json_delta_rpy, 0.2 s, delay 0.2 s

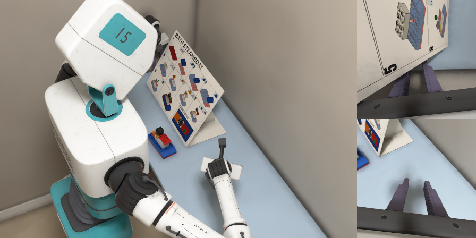R 443 -104 151, 46 45 -76, 71 -71 0, 37. L 535 580 54, 14 3 -99, -99 1 -14, 28. Base. Camera -181 -829 1433, 34 58 -74, 87 -49 2

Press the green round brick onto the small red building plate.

{"left": {"position": {"x": 0.9, "y": -0.7, "z": -4.4}}}
